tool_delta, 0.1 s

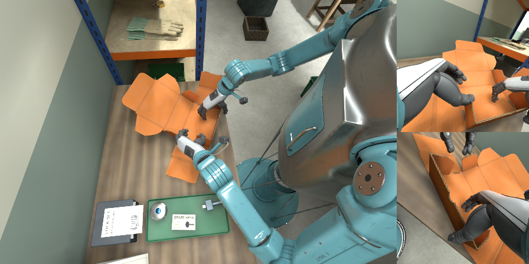R 87 657 459, 22 98 3, -96 22 -15, 75, tips 15 2 124, 21 93 125, 4 91 125. L -4 591 324, 18 61 77, 97 0 -23, 41, tips 16 -18 124, 21 -74 125, 4 -75 126. Base. Camera 684, 2 87 49, 100 -2 0

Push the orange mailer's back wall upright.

R499497511505499500497t500500499i499494501m500502500 L478477464492502506499t499499500i500500500m500501500
